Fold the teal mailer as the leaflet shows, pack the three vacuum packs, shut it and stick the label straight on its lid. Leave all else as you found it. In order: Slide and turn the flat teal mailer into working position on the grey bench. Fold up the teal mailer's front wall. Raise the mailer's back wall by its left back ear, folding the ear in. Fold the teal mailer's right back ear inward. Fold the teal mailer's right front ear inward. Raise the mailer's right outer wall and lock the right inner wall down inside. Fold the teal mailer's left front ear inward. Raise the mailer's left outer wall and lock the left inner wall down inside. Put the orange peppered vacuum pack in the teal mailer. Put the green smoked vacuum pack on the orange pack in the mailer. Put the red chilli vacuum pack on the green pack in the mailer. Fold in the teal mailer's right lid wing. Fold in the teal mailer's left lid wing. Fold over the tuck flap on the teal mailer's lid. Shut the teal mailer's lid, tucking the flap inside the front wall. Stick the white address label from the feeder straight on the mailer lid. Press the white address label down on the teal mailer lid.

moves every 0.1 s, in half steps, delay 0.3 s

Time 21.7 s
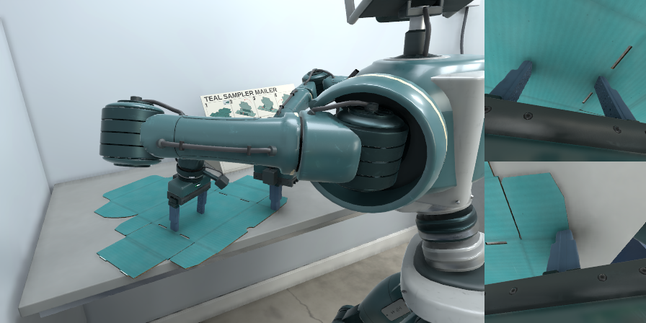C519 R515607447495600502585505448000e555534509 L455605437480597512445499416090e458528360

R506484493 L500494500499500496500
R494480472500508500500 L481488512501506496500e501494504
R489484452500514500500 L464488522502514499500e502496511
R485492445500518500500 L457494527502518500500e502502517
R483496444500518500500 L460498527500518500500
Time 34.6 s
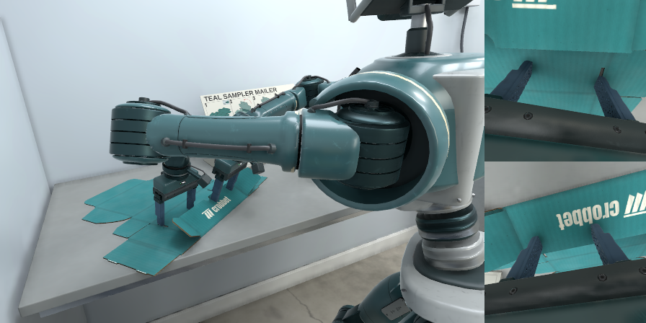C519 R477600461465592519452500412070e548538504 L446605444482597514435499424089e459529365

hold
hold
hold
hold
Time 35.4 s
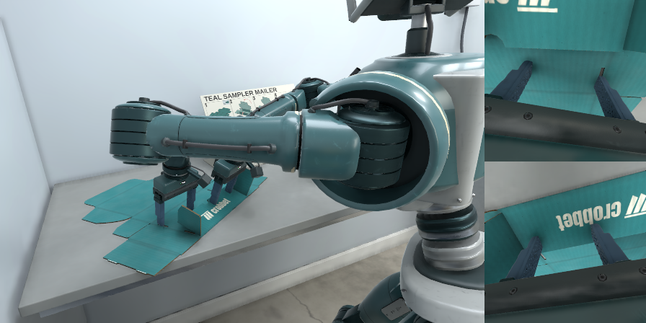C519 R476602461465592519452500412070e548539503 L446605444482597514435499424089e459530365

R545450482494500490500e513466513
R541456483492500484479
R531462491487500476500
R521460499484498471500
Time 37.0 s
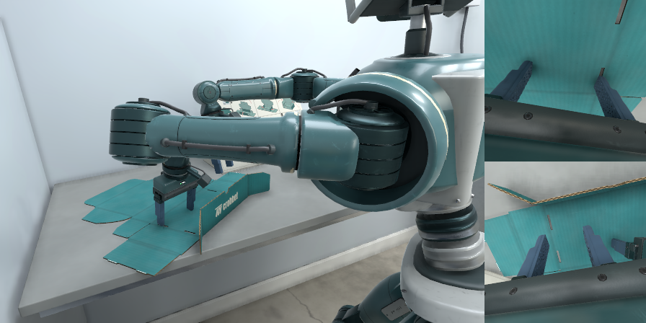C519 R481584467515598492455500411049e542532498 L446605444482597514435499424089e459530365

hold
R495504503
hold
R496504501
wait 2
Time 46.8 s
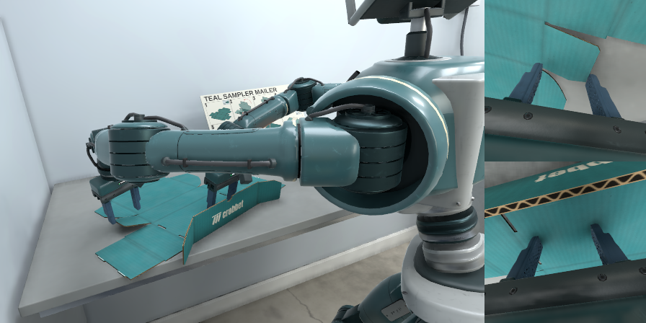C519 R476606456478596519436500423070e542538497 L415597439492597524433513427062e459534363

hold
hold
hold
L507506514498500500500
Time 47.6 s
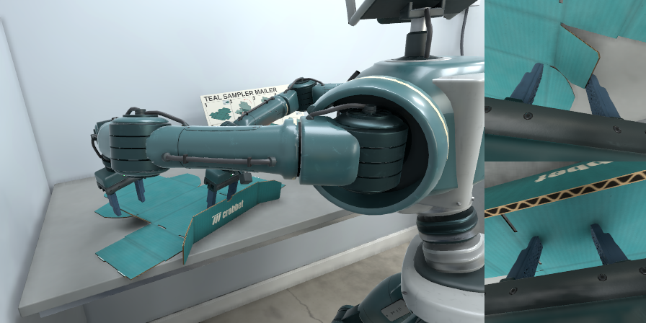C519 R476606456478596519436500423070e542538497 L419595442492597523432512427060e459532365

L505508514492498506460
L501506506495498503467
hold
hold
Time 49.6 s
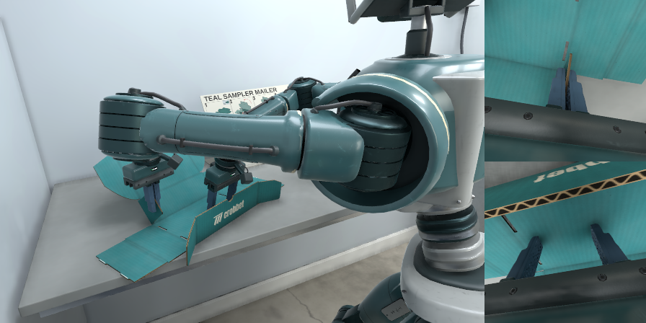C519 R476606456477596518438500422070e541538497 L438595431495600504436500424003e458526357

L502552500516502518500
L497548503517504516500e499508477
L494540507510504509500e500506492
Le499508504
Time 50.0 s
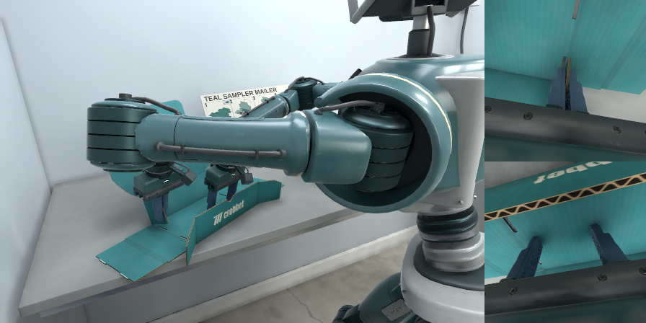C519 R476606456477596519437500422069e541538497 L441599428480597516435499424003e458527349

hold
hold
R506502516494500501460 L495528505
R511466530493500504460 L495532505
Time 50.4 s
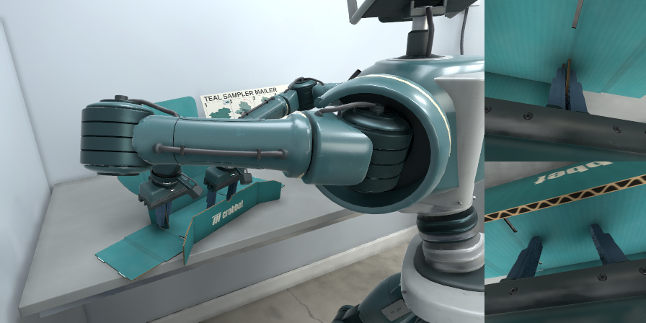C519 R476606456477596519436500423069e541538497 L441601429475594521434499425002e458526347

R517442547488498516460
R527440558486496525460
R534460572485496527460
R537476577485494527463
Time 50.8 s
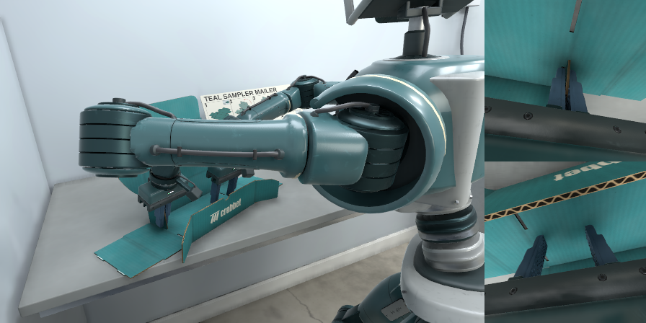C519 R478600462472595514437493423046e549536504 L440603430474594522434500425003e458527347

R538486579485494527500
R536490583485496527500
R524498586485496527500e619512527
R511508589485496527500
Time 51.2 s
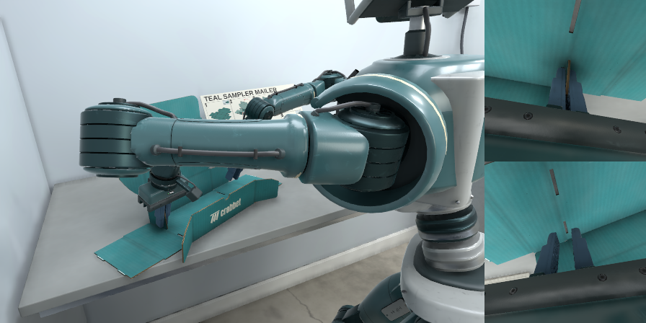C519 R487593477453588502444472422010e575537519 L440603430474594522434500425002e458527347

R497520588483496527500
R490524582486496525500
R491516553492498517500
hold
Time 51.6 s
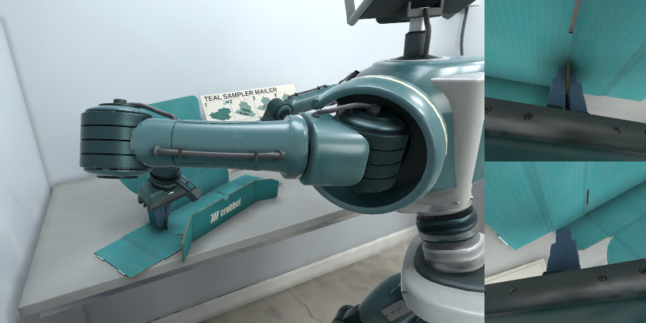C519 R490594496436576490454452426000e597541522 L440603430474594522434500425002e458527347

hold
R498504500
R495504503 L501522496
R478510513500498500500 L501528496
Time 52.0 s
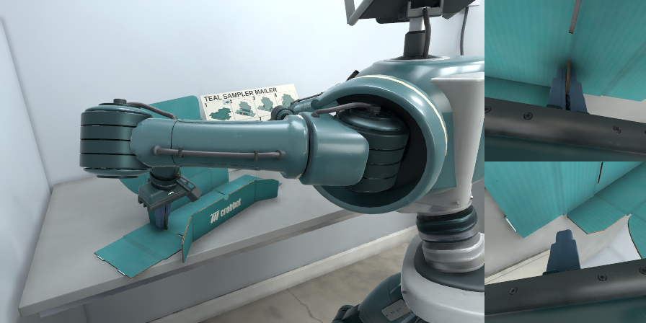C519 R489595503430571487458446427000e600543522 L440603430474594522434500425002e458527347

R460516527 L501534496
R451520533 L501534496
R448518527
R441516488e444504493
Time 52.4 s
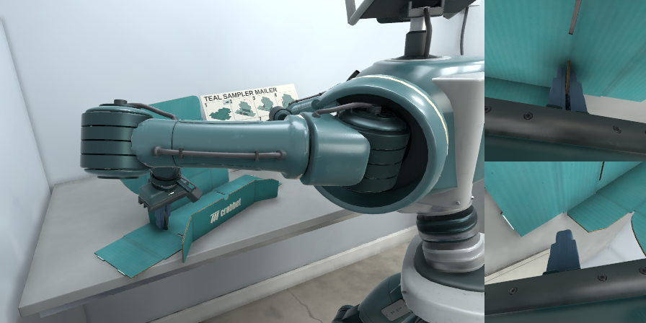C519 R485597505430570487459446427000e596544522 L440604430474594522434499425003e458528347

R443512447501500496500e433496490
R480508431509502488500
R524510434515504479500
R543510434519506474500
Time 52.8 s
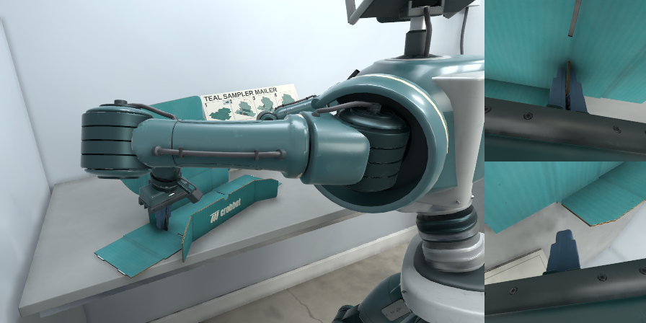C519 R473600503431571486459446426000e584545520 L440604430474594522434499425002e458527347

R538510427518506469500
R515512421516506467500
R491512420514504466500e400482463
R466510426514504477500e398486455
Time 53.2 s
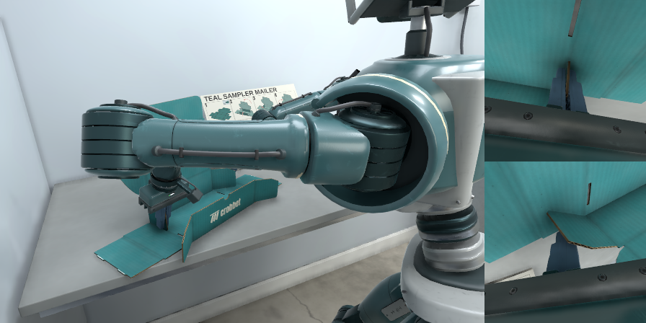C519 R480601488445583499448464422000e578541519 L440604430474594522434499425002e458527347

R449508438511502488500e409490451
R437508454506500499500
R435504478502500507500
R441502496500500508500
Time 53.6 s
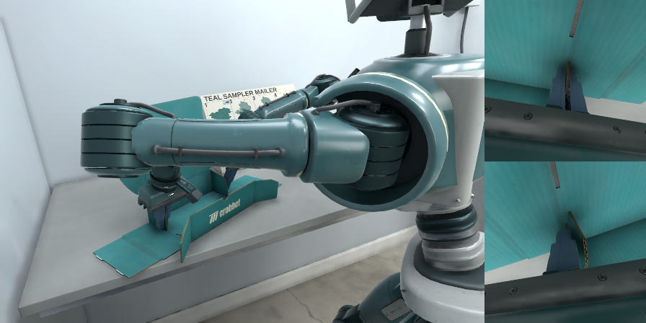C519 R475603473460591510441482421000e557538510 L440604430474594521434499425003e458527347

R452502505
R472502506
hold
hold
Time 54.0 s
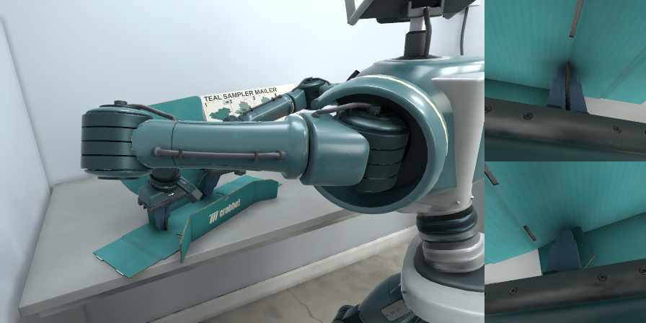C519 R463603470456589511441481421000e549540504 L440604430474594521434499425002e458528347

R508462502497500495500 L503534497
R518420500492498492500 L503538497
R528404496490498491500e522450518 L503540497
R535414492488498489500e523454516
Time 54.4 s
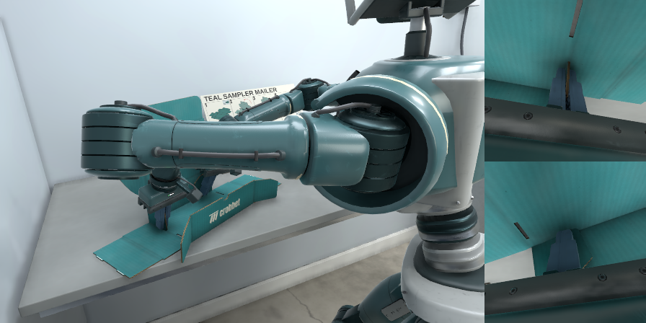C519 R463600470457590511441481421000e549538505 L440604430474594521434499425002e458528347

R555438478488498489500e530466520
R576466467488498489500e538482524
R588484460490498489500e539488524
R591496456490498489500e538492522
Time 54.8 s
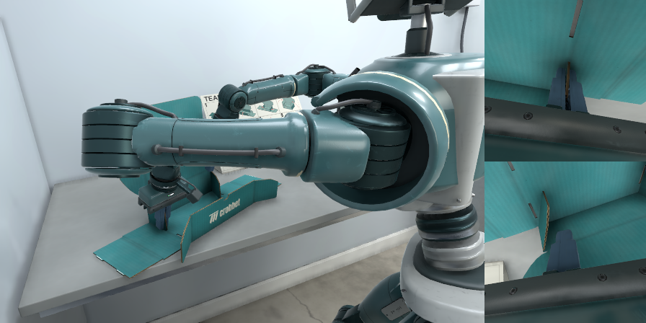C519 R472582468463593503441479422000e555529509 L440604430475594521434499425003e458528348

R591502456488498489500e537496519
R589504456488498489500
R587516457488498489500
R579534462489498487500
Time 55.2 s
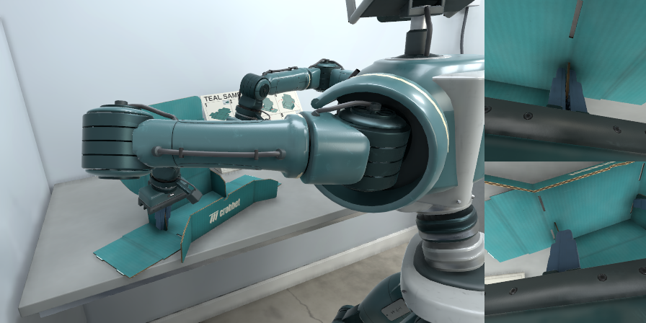C519 R493579458470595495441477423000e563527514 L440604430475594521434499425002e458528348

R551562475489498487500
R519590488488498489500
R503604497488498489500e502552500
R500598508490498491500
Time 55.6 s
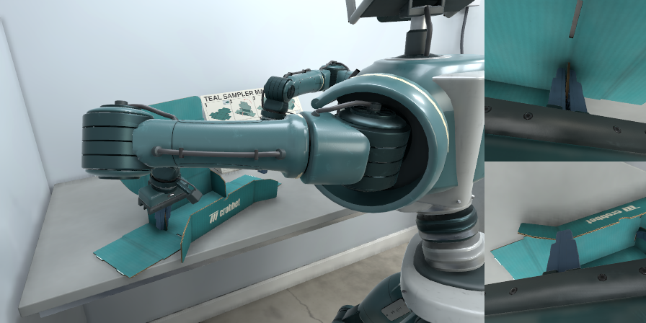C519 R509586451477597487440476424000e569532516 L440604430475594521434499425002e458528348

R507560539493500494500
R513524573
R496504585
R470502581
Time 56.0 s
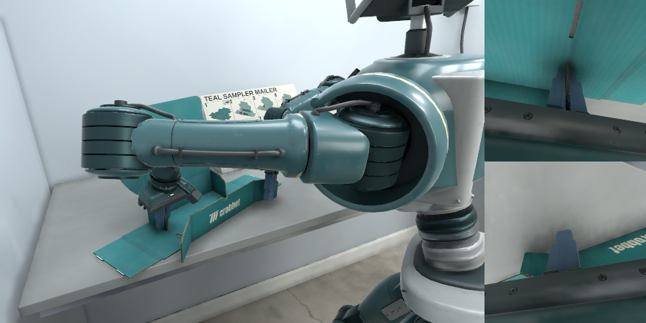C519 R511604453484597480439474425000e572542517 L440604430475594521434499425002e458528348

R441500564
R424502543e456496487
R414502514e433498478
R416500488e428500472
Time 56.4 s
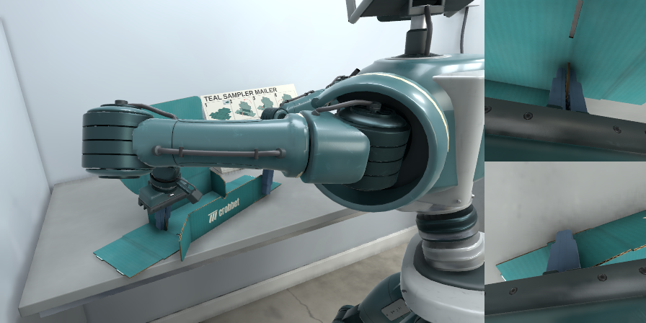C519 R506604470484597480439474425000e578542519 L440604430474594521434499425002e458528348

R429502462e431504469
R444502443e434504466
R464502436e449502471
R483502436e461498476
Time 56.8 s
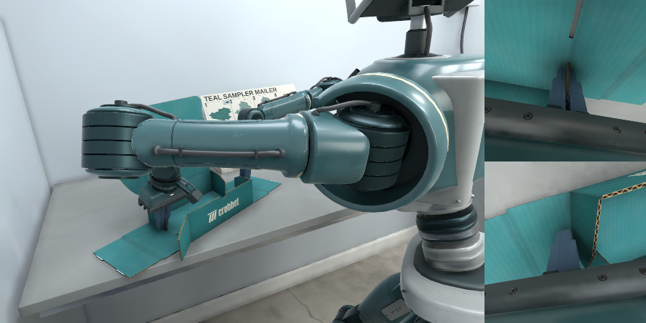C519 R489604468484597480439474425000e564541514 L440604430475594521434499425002e458528348

R501504445
R508502457
R506502477
hold
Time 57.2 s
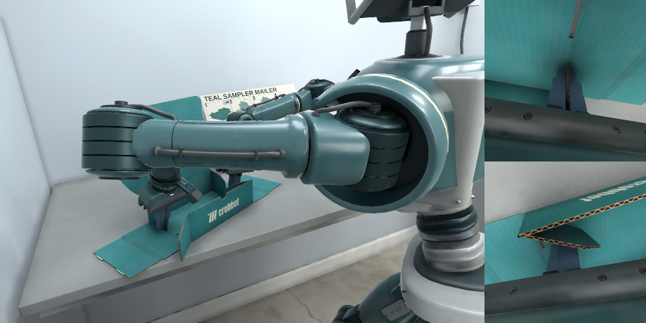C519 R485604454484597480439474425000e555541509 L440604430475594521434499425002e458528348

hold
hold
R496460509501498496500
R494418517503498495500
R497402528505500495500
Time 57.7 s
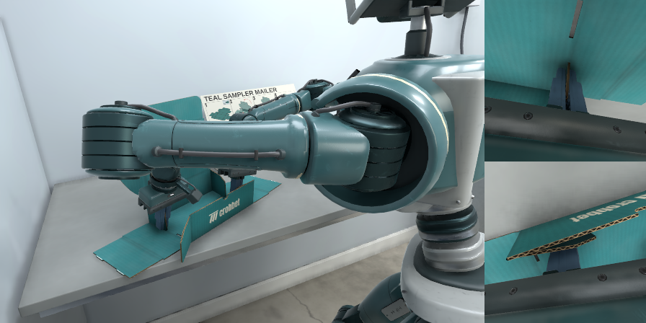C519 R486604451483597480439474425000e554542508 L440604430475594521434499425002e458528348

R507414541505500495500
R521444565505500495500e534464521
R533476584506500493500e551476529
R541500592506500493500
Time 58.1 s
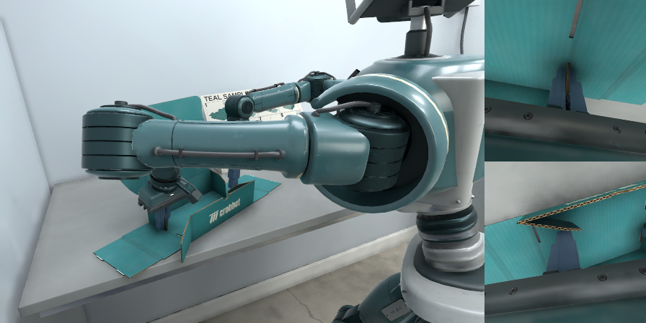C519 R487588456486598483439478424000e556532509 L440604430475594521434499425002e458528348

R545514593506500493500
R547518596507500496500
R545518595507500496500
R545518593506500493500e561500519
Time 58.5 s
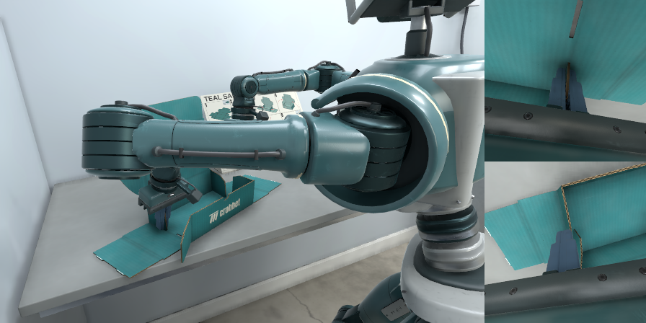C519 R495582473490599487438484423000e568530516 L440604430475594521434499425002e458528348

R544522591506500493500
R537542583505500495500
R531566569505500495500
R519586542508500494500
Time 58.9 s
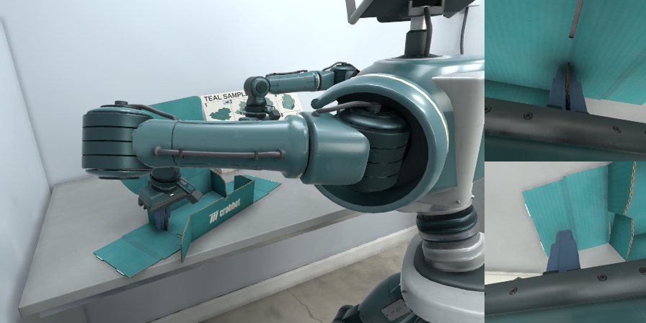C519 R505586493493599492438489423000e582531521 L440604430475594521434499425002e458528348

R506594518508502494500
R497576505
R496550501e492512498
R498526500
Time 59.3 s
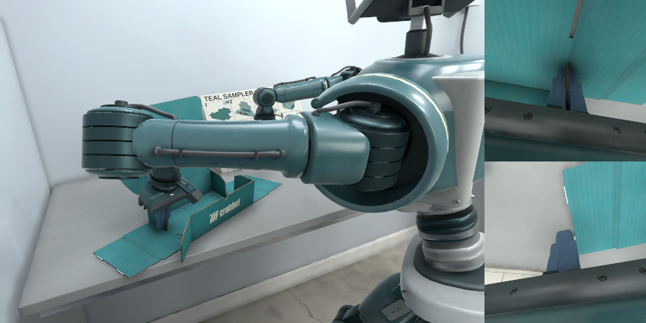C519 R511600505497600496437495422000e586538521 L440604430475594521434499425002e458528348

R498516501
hold
hold
R494510499
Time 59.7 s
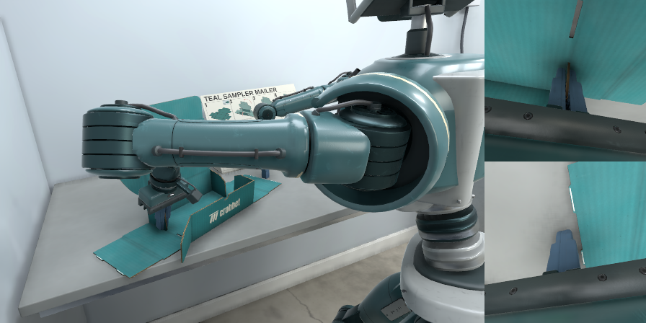C519 R511608506497600498437497422000e585539521 L440604430475594521434499425002e458528348

R491504496
R484504488
R480504483
R481504483
R487502487
